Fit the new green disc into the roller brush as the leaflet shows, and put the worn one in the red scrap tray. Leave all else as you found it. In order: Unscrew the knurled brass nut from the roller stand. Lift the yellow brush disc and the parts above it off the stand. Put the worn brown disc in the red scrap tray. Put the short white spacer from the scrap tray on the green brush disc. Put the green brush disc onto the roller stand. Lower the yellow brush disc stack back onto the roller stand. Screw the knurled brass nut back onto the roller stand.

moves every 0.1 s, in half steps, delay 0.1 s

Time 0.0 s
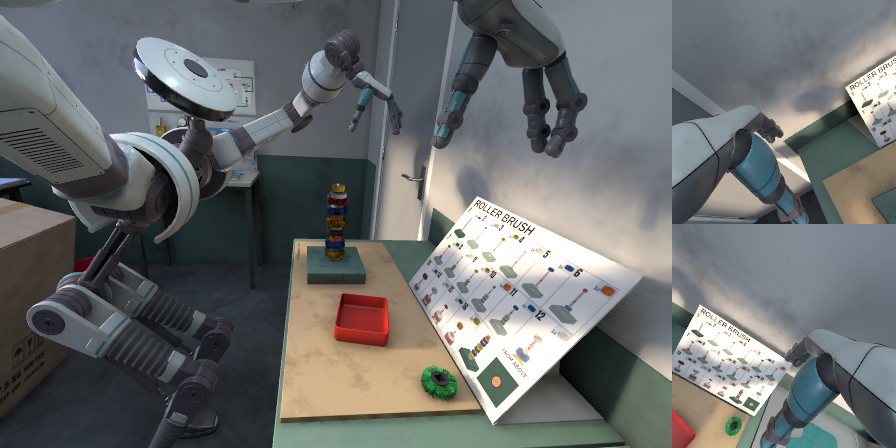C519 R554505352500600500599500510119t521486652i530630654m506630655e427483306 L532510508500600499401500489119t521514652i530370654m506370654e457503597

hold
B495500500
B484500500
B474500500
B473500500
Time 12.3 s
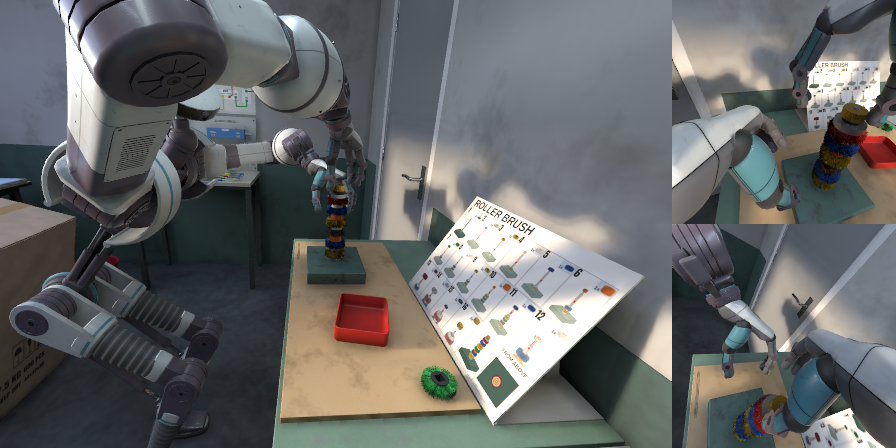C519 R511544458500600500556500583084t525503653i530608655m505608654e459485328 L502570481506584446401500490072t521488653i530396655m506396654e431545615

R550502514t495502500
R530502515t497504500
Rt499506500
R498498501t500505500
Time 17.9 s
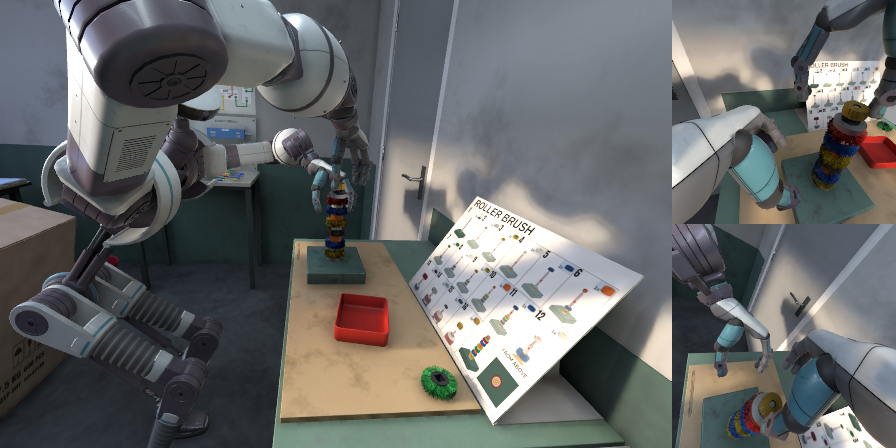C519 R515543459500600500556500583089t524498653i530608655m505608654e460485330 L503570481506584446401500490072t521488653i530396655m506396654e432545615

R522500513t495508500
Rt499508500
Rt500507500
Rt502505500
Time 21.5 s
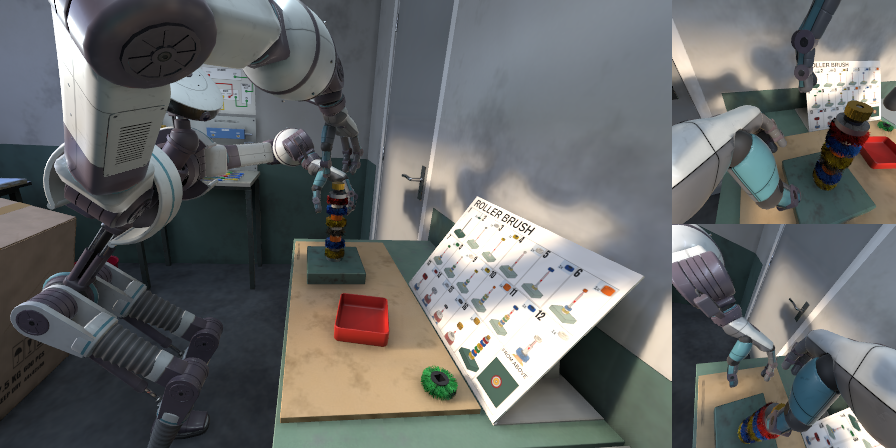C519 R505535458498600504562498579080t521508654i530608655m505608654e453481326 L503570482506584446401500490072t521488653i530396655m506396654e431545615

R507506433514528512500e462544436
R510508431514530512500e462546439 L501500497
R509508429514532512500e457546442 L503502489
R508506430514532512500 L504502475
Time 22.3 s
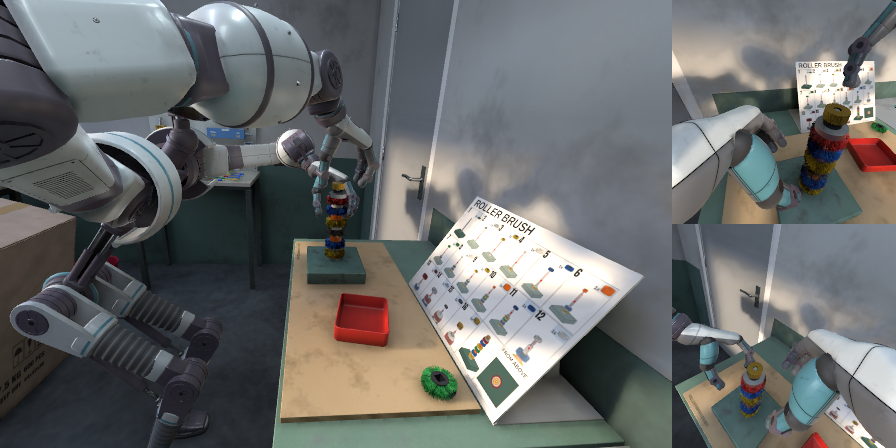C519 R508538431487595530590498544080t521508654i530608655m505608654e435501302 L504571468506584446401500490072t521488653i530396655m506396654e446545606

R503546459517528509500 L507500433e569494443
R502564471518528508500 L504500444e556500453
R500584484520526507500 L504500460e538496466
R499594491519524505500 L504498472e525494476
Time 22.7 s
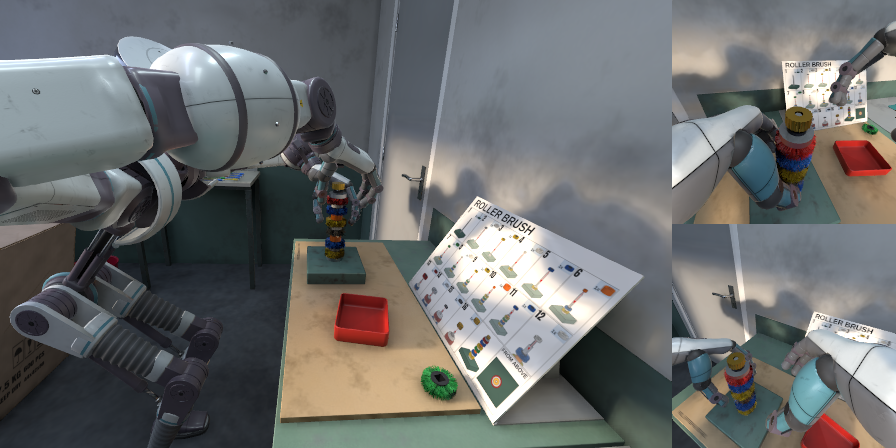C519 R508548425489590543596499527080t521508654i530608655m505608654e429511297 L505571457506584446401500490072t521488653i530396655m506396654e456544597

R498594497519522505500 L501500486e513502487
R496578498516520504500 Le504502495
R497554499511514503500
R498532501505508501500
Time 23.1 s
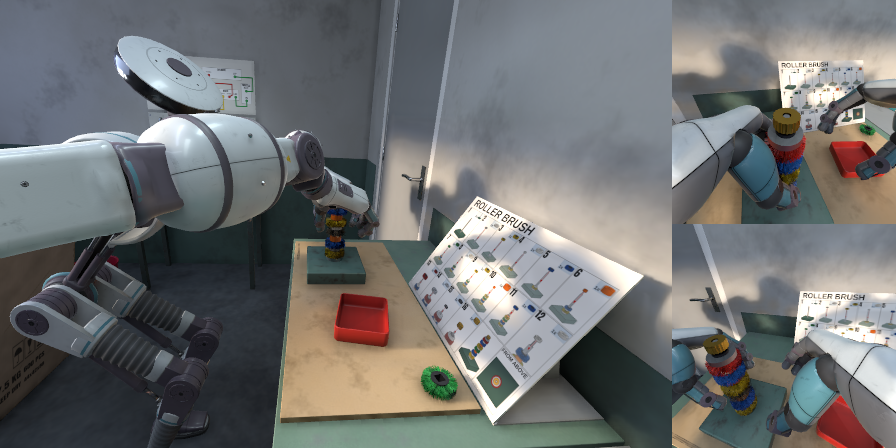C519 R508567424493582556599500512080t521508654i530608655m505608654e425524292 L506570454506584446401500490072t521488653i530396655m506396654e460543594

R498516501
hold
hold
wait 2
Rt500499499i500502500m500499500
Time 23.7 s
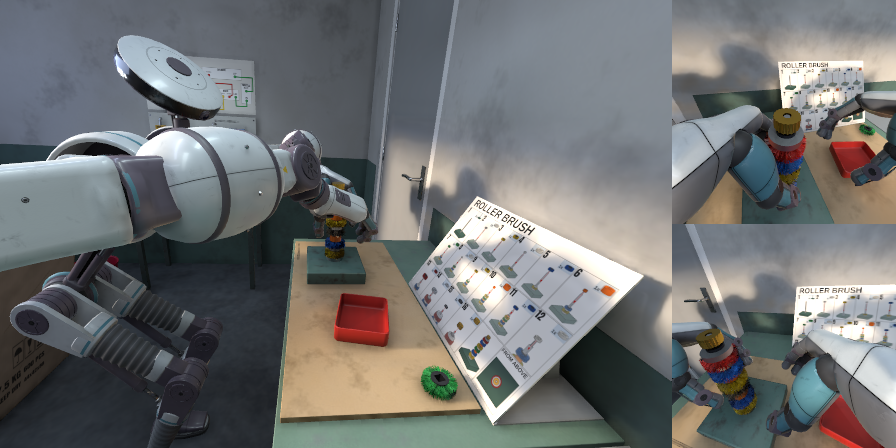C519 R508569425494582557599500510080t521508654i530608655m505608654e425524291 L506571455506584446401500490072t521488653i530396655m506396654e460544594

Rt500494500i498507501m500484495
Rt500486500i495515500m501462477
Rt500481499i493518498m503450450
Rt500484498i494513497m503464447
hold
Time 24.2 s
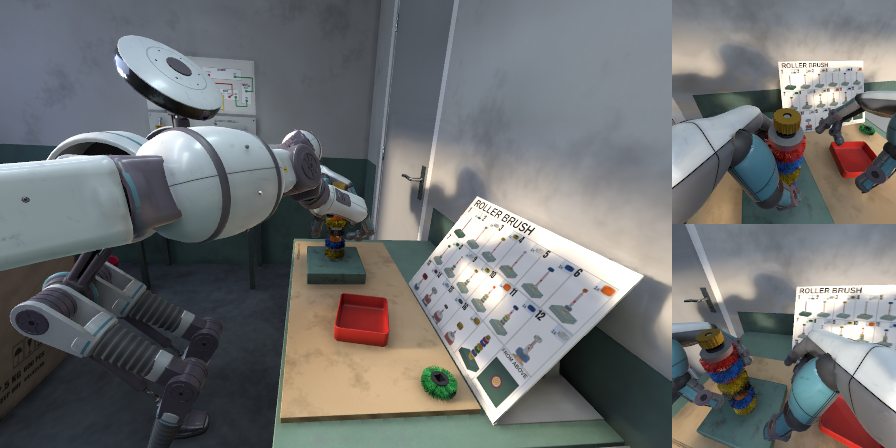C519 R508569425494582557599500510081t521495654i525623655m506570631e425524291 L506571455506584446401500490072t521488653i530396655m506396654e460544594

hold
Rm500500495
hold
hold
hold
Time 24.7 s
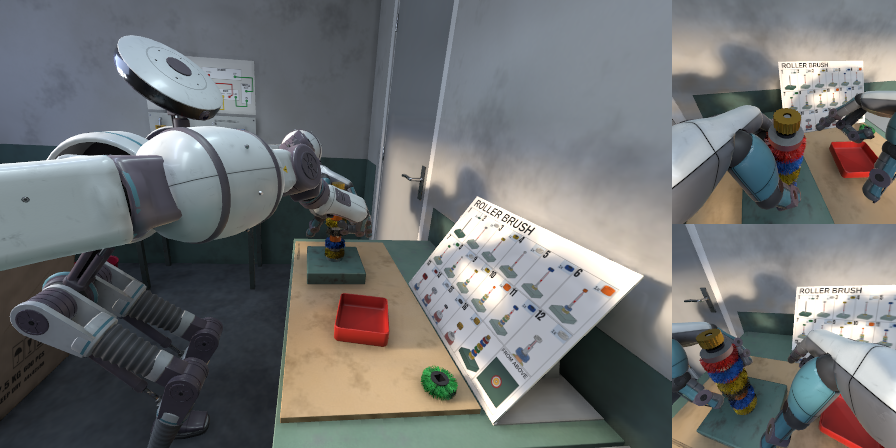C519 R508569425494582557599500510086t521486652i522629653m508555593e425524291 L506571455506584446401500490072t521488653i530396655m506396654e460544594

hold
Lt500498500m500501500
Lt500494500i500503500m500504500
Lt500491500i500507500m500507500
Lt500489500i500510500m500510500
Lt500489500i500511500m500511500
Lt500499500i500503500m500503500
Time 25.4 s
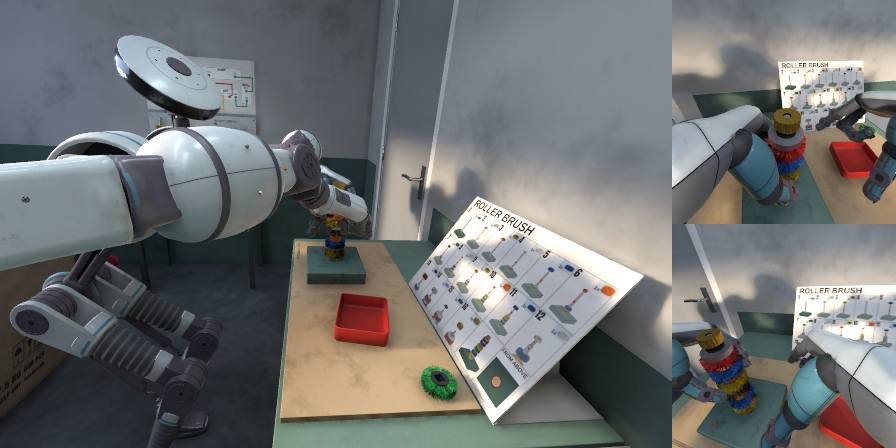C519 R508569425494582557599500510086t521486652i522629653m508555593e425524291 L506571455506584446401500490055t522479653i530404655m506404654e460544594

Lt501487498i500508498m500501499
Lt503466491i500520495m500508497
Lt505448481i500532490m500515495
L503494501t505449481i499532490
L503490501t506446479i499536488m501519495
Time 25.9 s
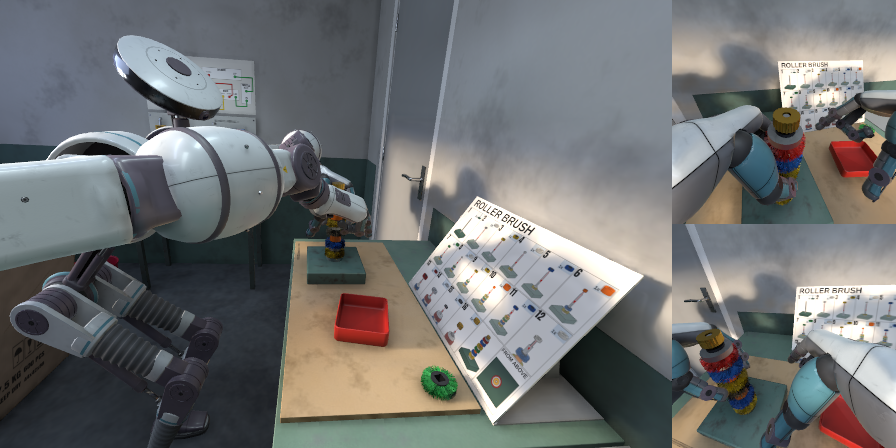C519 R508569424494582557599500510086t521486652i522629653m508555593e425524291 L505571454506584446401500490047t521475653i530408654m506407653e460544594

L503486501m501520495
L503484501t506448480m501519495
L503480501t506450481i499533490m501517495
L501478502t505455485i499529492m500515496
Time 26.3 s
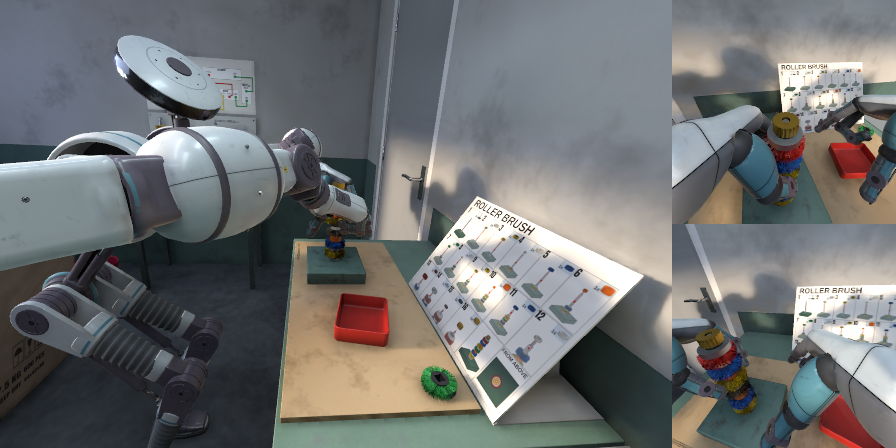C519 R508569425494582557599500510086t521486652i522629653m508555593e425524291 L506568454506584446401500490047t521476653i530409654m506408654e460543594

L501464502t504459487i500526493m500513496
L501448502t504463489i500524494m501512497
L501438502t503466491i500522495m501511497e500458496
L501436502t503467491i499521495
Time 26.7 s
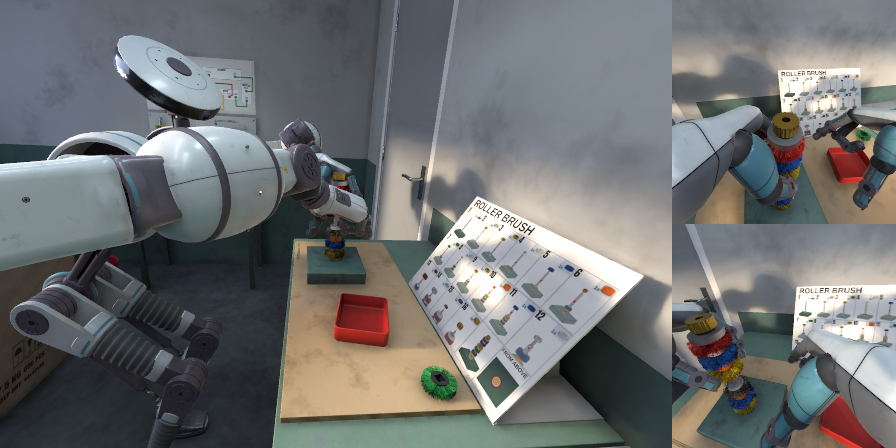C519 R508569425494582557599500510086t521486652i522629653m508555593e425525291 L506559454506584446401500489047t521476653i530409654m506408654e460537593

L501444502m500510497
L501456502m500511497
L501474502t503463490i500524494m501512497
Lt504461489i500525494m501513497
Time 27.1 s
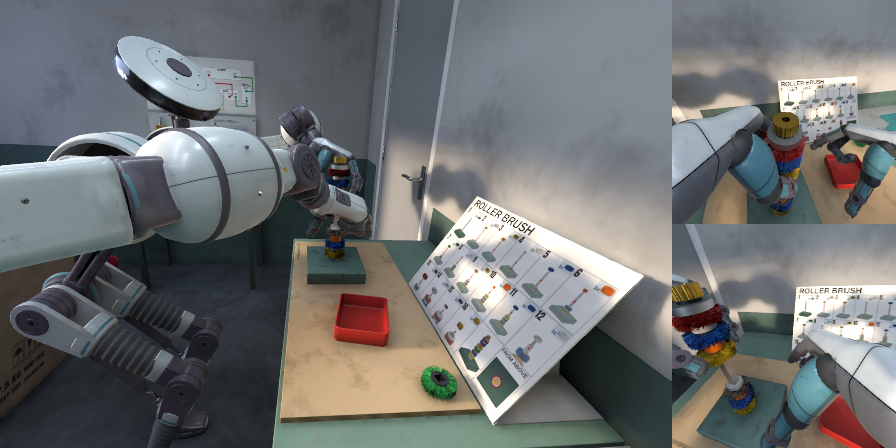C519 R508569424494582557599500510086t521486652i522629653m508555593e425525291 L506550454506584446401500490047t521476653i529409654m505408654e461532592

hold
hold
Lt504462489i499524494
Lt503463489i499523494m501512496
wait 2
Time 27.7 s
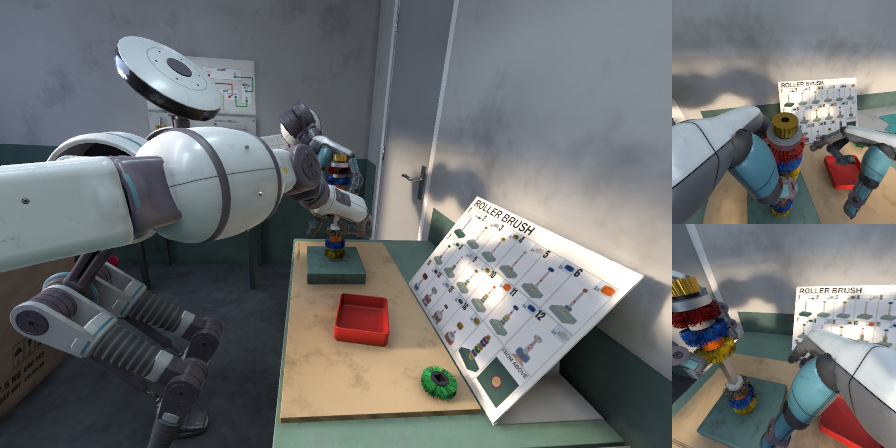C519 R508569424494582557599500510086t521486652i522629653m508555593e425525291 L506550454506584446401500490047t521476653i530409654m506408654e461532592

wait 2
Rt500504501i499498501 L501496502
R501502502t500509501i499489502 L501492502
R501504506t500511501i500485502 L501484502
R498506513t500512501i500485501 L501468502
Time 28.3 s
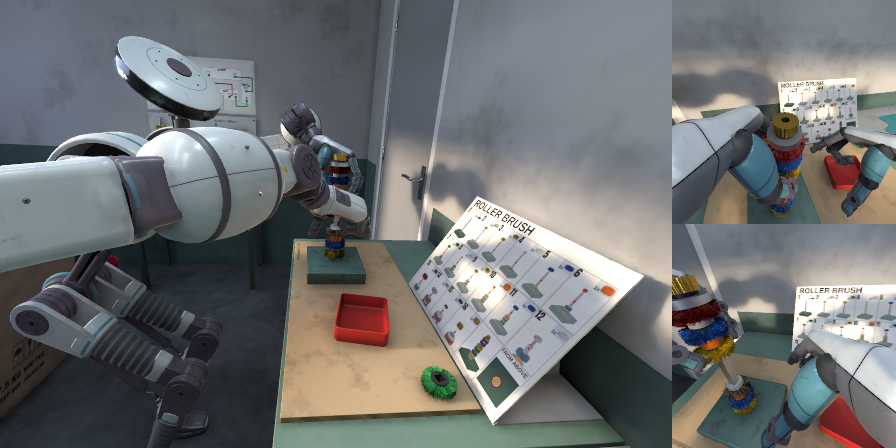C519 R508569425494582557599500510076t521492653i521622654m508555593e425525292 L506549454506584446401500490047t521476653i530409654m506408654e461532592

R497508518t500511500i500489500 L500456500e500472493
R496512525t500511500i500490500 L500452500e499468494
R496516533t500511500i500490500 L498456501e498472497
R496518540t500505500i500495500 L500466507
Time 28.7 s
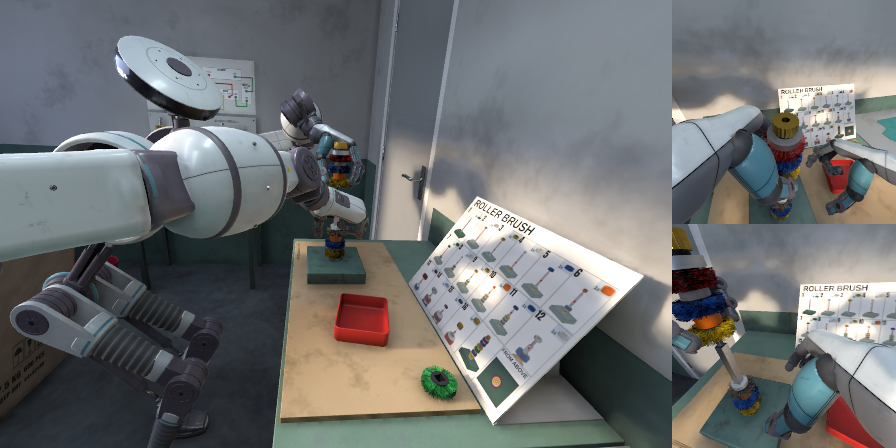C519 R508571430494582557599500510052t521507653i521605655m508555593e430521294 L506540455506584446401500489047t521476653i530409654m506408654e460526591

R494520545t500504500i500496500 L498476513
R495518547t500504500e545478525 L498486524
R496514544 L496494537
R497510541t500503500i500497500 L495496554502500499500
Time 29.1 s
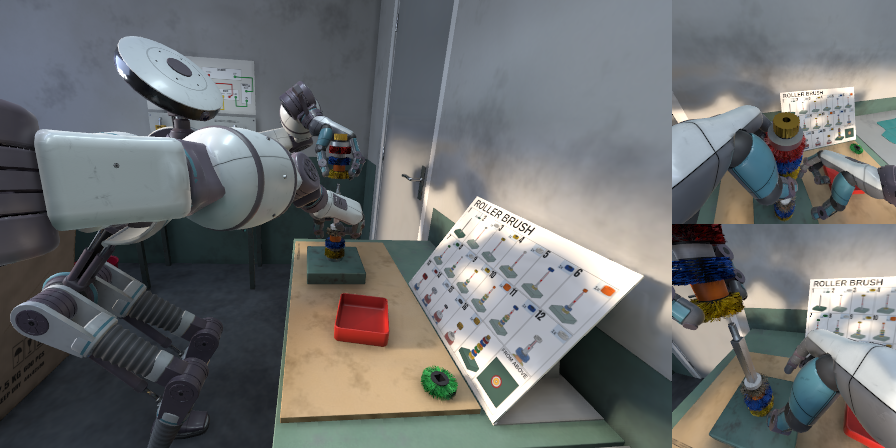C519 R507575439494582557599501510045t521513653i521601655m508555593e439515300 L505537459506584446401500489047t521476653i530409654m506408654e457526595

R494506541t500512499i501487499m500499497 L492496565e446510550
R495504538t500501500i500499500m500499500 L492498572501500502500t505462489i500524494e438510553
R495502535i500504500m500500501 L492500572501500502500e437514551
R497502530 L494500564e444514542
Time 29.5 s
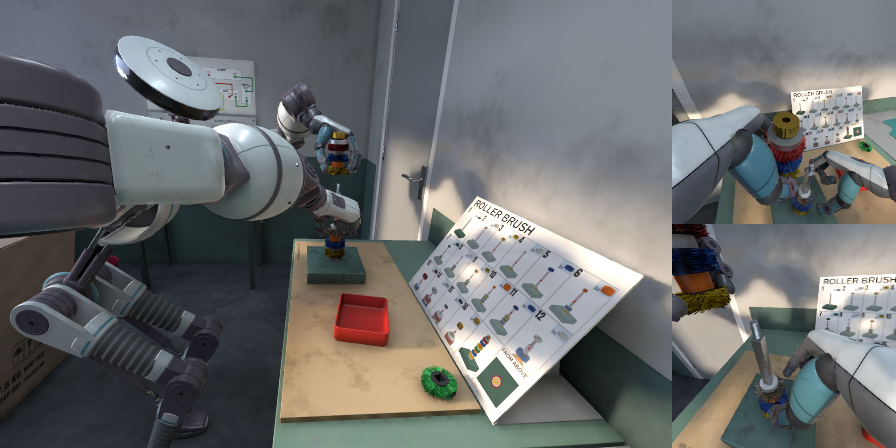C519 R506576447494582557599500510039t521517653i522598655m508554592e447511305 L504537474506584447401500489047t521476653i530409655m506408654e445528605

R496500525t500498500 L496498551
R497500515i500501500 L497496534
R498500508 L498498520503500501500
R499500503
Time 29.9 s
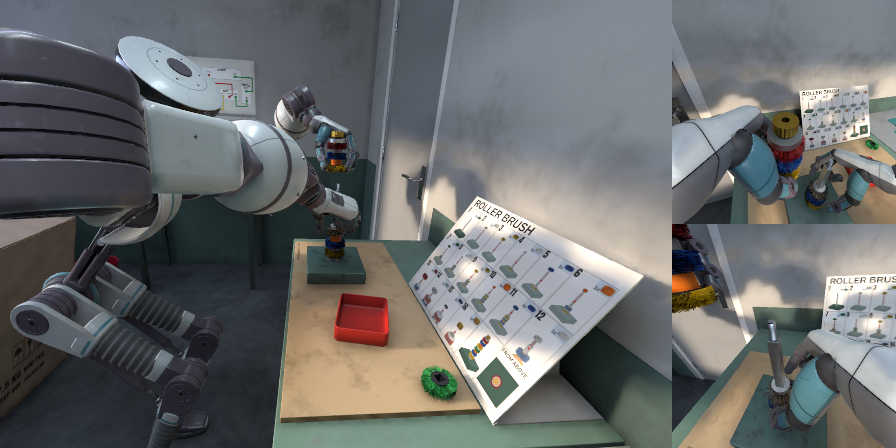C519 R506576451494582557599500510043t521515653i522601655m508555593e451509309 L503537482506585447401500489047t521476653i530409655m506408654e438530610

hold
L500498500
hold
hold
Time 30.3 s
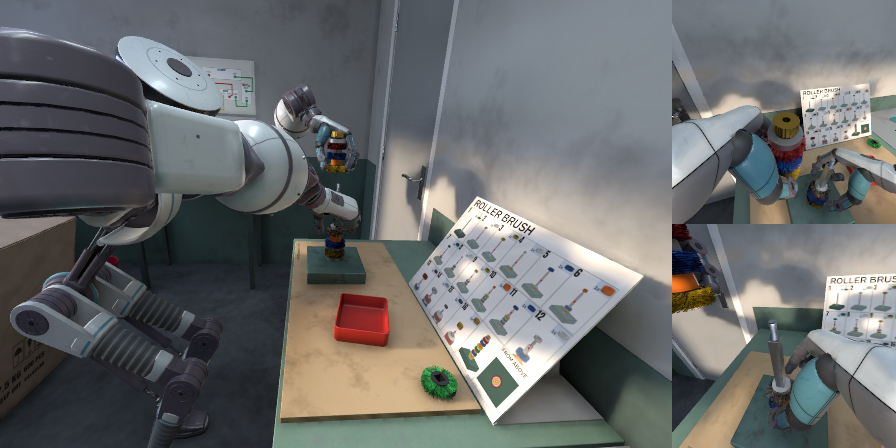C519 R506576451494582557599500510043t521515653i522601655m508555593e451509309 L503537482505585448401500489047t521476653i530409655m506408654e438530610

hold
Rt500504500i500497500
Rt500505500i500495500
Rt500505500
Rt500504500i500495500
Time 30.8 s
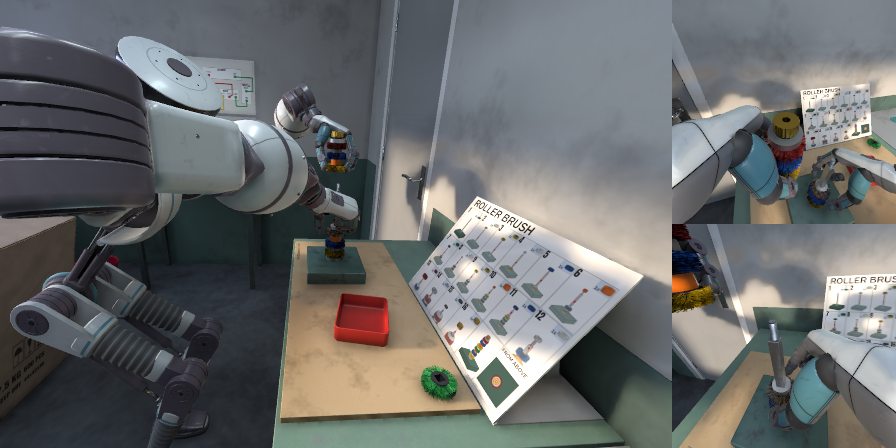C519 R506576451494582557599500510037t521519653i522597655m508555593e451509309 L503537482505585448401500489047t521476653i530409655m506408654e438530610

Rt500504500i500495500
Ri500495500
Rt500504500i499500500
Rt500505499i500494499m500500499
Rt501512498i502487498m500499496
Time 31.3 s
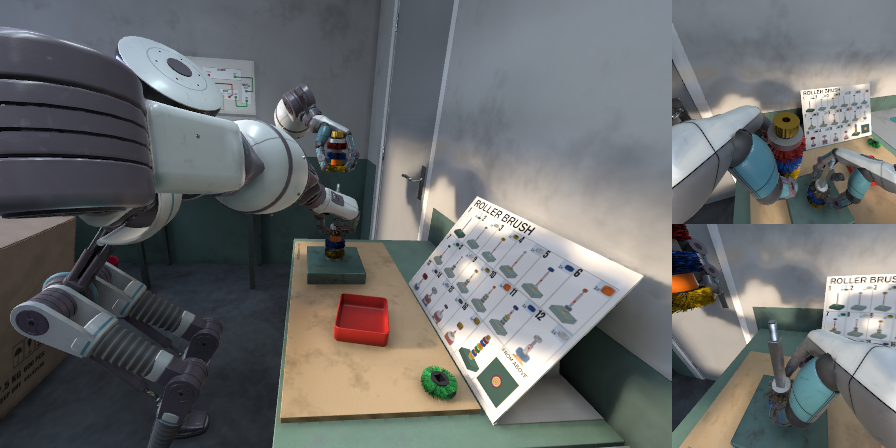C519 R506576451494582557599500510032t521522653i521595655m508555593e451509309 L503537482505585448401500489047t521476653i530409655m506408654e438530610

Rt501517497i503480497
R500494500m500500496
R500484500t501518497i502480497m500500496
R498464501m500500496
